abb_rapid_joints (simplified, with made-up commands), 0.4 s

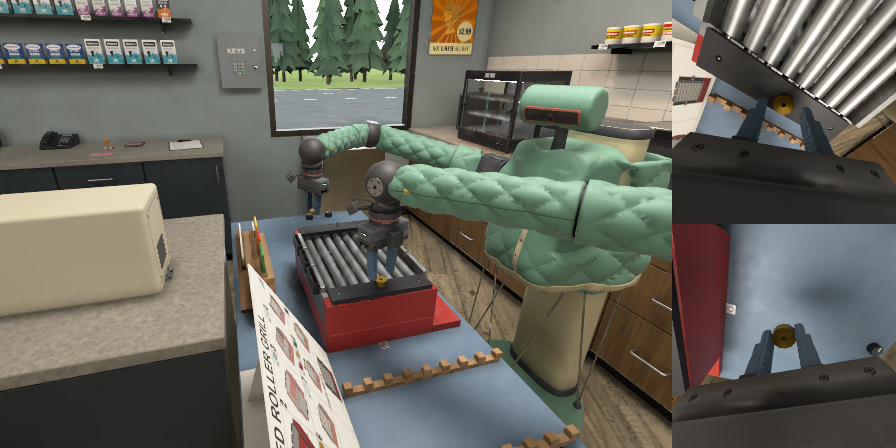R joints 107 51 -99 102 -80 92 -159, 780 -278 145, 0 0 -100, 50 -86 0, 29. L joints 119 48 -110 107 109 -87 166, 738 234 185, 0 0 -100, -93 -36 0, 44. Torso joints 487. Base. Camera 1038 898 613, -26 -88 -40, -96 28 0
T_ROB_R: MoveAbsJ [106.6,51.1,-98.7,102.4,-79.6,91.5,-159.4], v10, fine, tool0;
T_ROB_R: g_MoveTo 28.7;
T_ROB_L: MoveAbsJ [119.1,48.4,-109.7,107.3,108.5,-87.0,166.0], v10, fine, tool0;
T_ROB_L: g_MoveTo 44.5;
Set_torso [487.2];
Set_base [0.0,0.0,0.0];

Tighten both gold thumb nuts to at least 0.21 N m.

T_ROB_R: MoveAbsJ [108.3,43.4,-96.2,104.4,-75.9,92.4,-161.8], v300, fine, tool0;
T_ROB_R: g_MoveTo 0.4;
T_ROB_L: MoveAbsJ [119.0,48.4,-109.7,107.3,108.4,-86.9,166.1], v10, fine, tool0;
Set_torso [488.4];
Set_base [0.1,0.0,0.0];
